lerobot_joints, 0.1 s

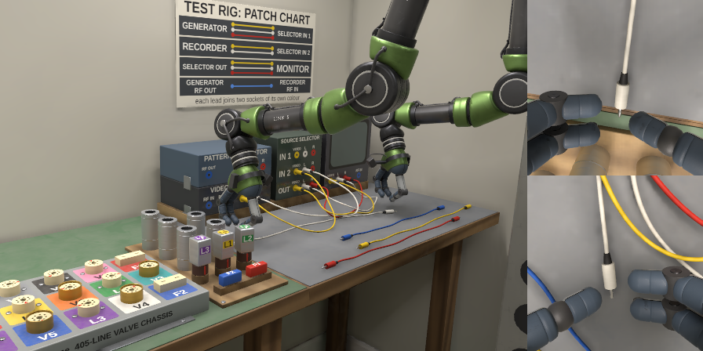R joints -7 -10 91 18 -108 35, 354 -167 45, 12 -6 -99, 89 -45 14, 18, tips 0 -18 129, 12 17 130, -12 18 130. L joints 12 9 71 -14 -108 -16, 463 337 44, 15 9 -98, -99 9 -14, 19, tips 0 18 129, 12 -18 130, -12 -18 130. Torso joints 758. Base. Camera -328 1110 413, 66 -72 -21, -73 -68 3
{"right_j1.pos": -6.7, "right_j2.pos": -9.6, "right_j3.pos": 91.2, "right_j4.pos": 18.0, "right_j5.pos": -108.3, "right_j6.pos": 35.0, "right_grip.pos": 15, "right_thumb_x.pos": 0.0, "right_thumb_y.pos": -18.1, "right_thumb_z.pos": 129.5, "right_index_x.pos": 11.5, "right_index_y.pos": 17.3, "right_index_z.pos": 130.5, "right_middle_x.pos": -11.5, "right_middle_y.pos": 17.5, "right_middle_z.pos": 130.4, "left_j1.pos": 12.1, "left_j2.pos": 9.0, "left_j3.pos": 70.5, "left_j4.pos": -14.2, "left_j5.pos": -108.2, "left_j6.pos": -15.8, "left_grip.pos": 15, "left_thumb_x.pos": 0.0, "left_thumb_y.pos": 18.5, "left_thumb_z.pos": 129.5, "left_index_x.pos": 11.5, "left_index_y.pos": -17.6, "left_index_z.pos": 130.4, "left_middle_x.pos": -11.5, "left_middle_y.pos": -17.5, "left_middle_z.pos": 130.2, "t1.pos": 757.5, "forward.pos": 0.0, "left.pos": 0.0, "turn_left.pos": 0.0}

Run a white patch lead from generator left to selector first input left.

{"right_j1.pos": -6.8, "right_j2.pos": -9.6, "right_j3.pos": 91.2, "right_j4.pos": 18.0, "right_j5.pos": -108.2, "right_j6.pos": 35.1, "right_grip.pos": 15, "right_thumb_x.pos": 0.0, "right_thumb_y.pos": -18.0, "right_thumb_z.pos": 129.5, "right_index_x.pos": 11.5, "right_index_y.pos": 17.8, "right_index_z.pos": 130.8, "right_middle_x.pos": -11.5, "right_middle_y.pos": 17.5, "right_middle_z.pos": 130.5, "left_j1.pos": 12.1, "left_j2.pos": 9.0, "left_j3.pos": 70.4, "left_j4.pos": -14.2, "left_j5.pos": -108.1, "left_j6.pos": -15.8, "left_grip.pos": 15, "left_thumb_x.pos": 0.0, "left_thumb_y.pos": 19.1, "left_thumb_z.pos": 129.4, "left_index_x.pos": 11.5, "left_index_y.pos": -17.8, "left_index_z.pos": 130.5, "left_middle_x.pos": -11.5, "left_middle_y.pos": -17.1, "left_middle_z.pos": 130.2, "t1.pos": 757.5, "forward.pos": 0.1, "left.pos": 0.0, "turn_left.pos": 0.0}
